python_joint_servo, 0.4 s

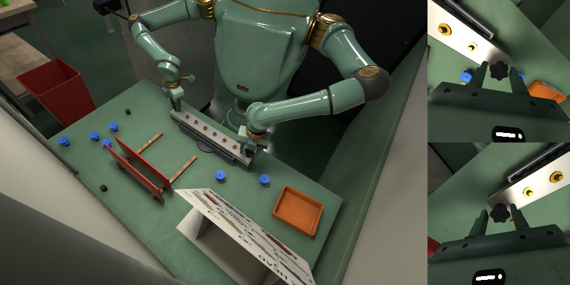R joints 69 56 -83 124 102 -104 128, 364 -234 958, 1 -1 -100, 46 89 0, 48. L joints 103 33 -122 106 -111 73 -117, 434 162 958, 0 0 -100, -22 98 0, 48. Torso joints 398. Base. Camera 910 245 1657, -52 -26 -81, -48 88 2
right.servo_j([1.196, 0.986, -1.441, 2.163, 1.789, -1.819, 2.226])
right.gripper.move(0.048)
left.servo_j([1.790, 0.585, -2.124, 1.847, -1.940, 1.272, -2.040])
left.gripper.move(0.048)
torso.move(0.398)
base.move(0.000, 0.000, 0.000)

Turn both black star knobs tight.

right.servo_j([1.154, 0.980, -1.390, 2.164, 1.796, -1.859, 1.274])
left.servo_j([1.709, 0.621, -2.015, 1.844, -2.024, 1.368, -1.116])
